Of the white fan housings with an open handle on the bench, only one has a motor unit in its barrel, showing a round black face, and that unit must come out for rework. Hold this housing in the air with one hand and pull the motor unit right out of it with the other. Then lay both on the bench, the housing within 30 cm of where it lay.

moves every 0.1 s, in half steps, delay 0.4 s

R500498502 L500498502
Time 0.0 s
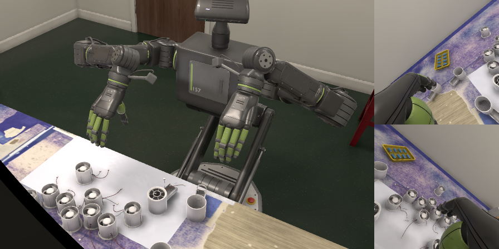C536 R449677481500600500451500413096t515488623i521606624m504606625r487607622l472604602e417653561 L529657447499600500549500587096t515512623i521394624m504394625r487393622l472396602e606649476

hold
Ri501500500r500489501l500498501
Ri502500500m501500500r500458494l502476507
Ri502500500m502500500r502437467l506446496
Rm502500500r503450448l507439468
Rl505462455
Rl501489465
Rl500501487
Rr500501495l501500495 Lt500499500i500501500m500501500r500501500l500501500
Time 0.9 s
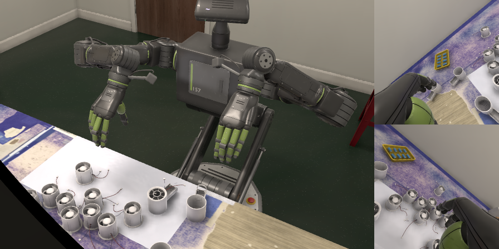C536 R449677481500600500451500413096t515488623i523605624m505606625r488562613l474576609e417653561 L529657447499600500549500587096t515512623i521394624m504394625r487393622l472396602e606649476

Rl501501496 L494504508498496504500t500489501i500512501m500512500r500512500l500509505
Rr500500498l501500498 L484512514496488510500t500491501i500508501r500512500l500508504
Rr500500499l500501499 L476524520494480516500t500493501i500506500m500505500r500505500
L468532524492474520500i500501500m500499500r500503500
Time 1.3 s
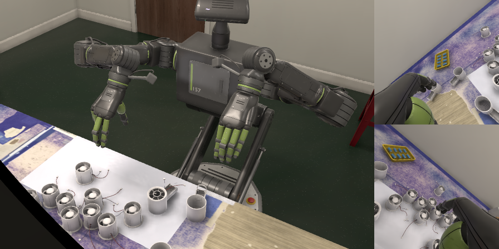C536 R449677481500600500451500413096t515488623i523606624m506606625r490539571l478538563e417653561 L529657447499600500549500587096t515512623i521394624m504394625r487393622l472396602e606649476

L464536526492472522500t500491501i500505501m500501500
L462538528492470522500t500499500i500501500m500501500r500502500l500498499
L462538530492470522500t500491501i500506501m500503500
L462538530490470524500t500501500i500499500m500501500
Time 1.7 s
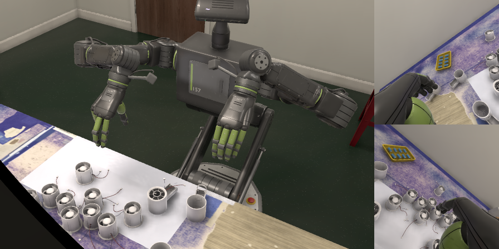C536 R449677481500600500451500413096t515488623i523606624m506606625r490540567l479538560e417653561 L526660449493600497542505591084t515503624i521404625m504404625r488404622l472406607e607651476

L462538528490470524500t500492500i500503500m500503500
L462538528492470524500t500505499i500497499m500501500l499497499
L462540528492470524500
L460540530492470524500e438494488
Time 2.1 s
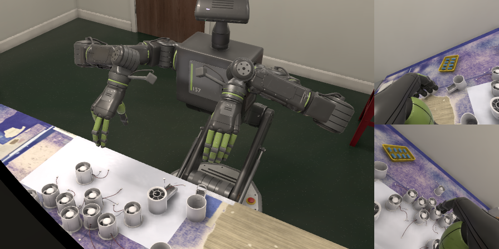C536 R449677481500600500451500413096t515488623i523606624m506606625r490540566l479539560e417653561 L518669454478597488519516597077t515498625i521407626m504405625r488405622l473408608e604653474

L460540530492470524500e432478494
L462538528492470522500e426472498
L462540526492470522500e416476502
L462540524492470524500e410480506
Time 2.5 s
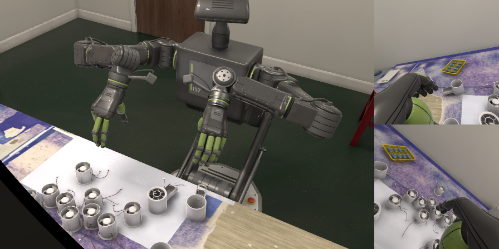C536 R449677481500600500451500413096t515488623i523606624m506606625r490540566l479539560e417653561 L509677459466590475493524597076t515498625i521407625m504407625r488405622l473406607e595656471

L464544524492470524500e406484512
L464544522492470524500e402490518
L464548518492470524500e402494524
L466548512492470524500e408496528
